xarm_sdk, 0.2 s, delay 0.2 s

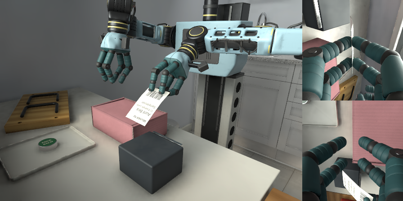R 577 -7 201, 17 0 -98, -98 -1 -17, 16, tips 19 -16 131, 19 16 131, -19 16 131, -19 -16 131. L 537 148 185, 82 0 -57, 57 0 82, 0, tips 19 5 129, 19 -7 130, -19 -6 130, -19 6 130. Base. Camera 936 524 348, -66 -67 -33, -71 70 0
right.set_servo_cartesian([577.1, -6.5, 201.3, -170.0, -0.1, -89.2])
right.set_gripper_position(120)
right.move_thumb(18.6, -16.0, 131.1)
right.move_index(18.6, 15.9, 130.9)
right.move_middle(-18.6, 15.8, 130.7)
right.move_ring(-18.6, -16.0, 130.8)
left.set_servo_cartesian([537.2, 147.8, 185.5, 124.9, 0.1, 90.4])
left.set_gripper_position(0)
left.move_thumb(18.9, 5.0, 129.5)
left.move_index(18.6, -6.7, 129.8)
left.move_middle(-18.6, -5.8, 130.3)
left.move_ring(-18.6, 5.8, 130.0)
base.move(0.0, 0.0, 0.0)

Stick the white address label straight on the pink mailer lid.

right.set_servo_cartesian([577.3, -6.8, 201.5, -170.0, -0.1, -89.2])
right.move_index(18.6, 16.0, 130.9)
right.move_middle(-18.6, 15.9, 130.7)
right.move_ring(-18.6, -16.4, 131.0)
left.set_servo_cartesian([516.6, 39.5, 176.5, 125.1, 0.2, 90.4])
left.move_thumb(18.9, -3.3, 125.5)
left.move_index(18.6, 7.1, 123.0)
left.move_middle(-18.6, 8.6, 122.5)
left.move_ring(-18.6, -7.1, 123.2)
base.move(0.0, 0.1, 0.0)
